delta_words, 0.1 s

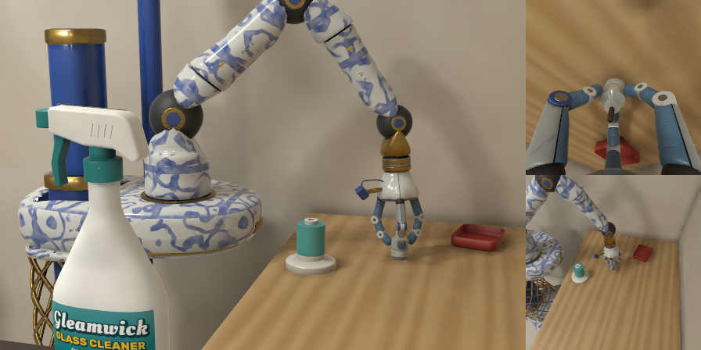R 292 444 1416, 7 100 -6, 9 6 99, 36, tips 0 -26 146, 23 13 147, -23 13 147. Base. Camera 1285, 0 21 98, 100 0 0

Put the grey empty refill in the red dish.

R down 2 tipaway 0 close 6t500504499i494496498m506496498 B500500500
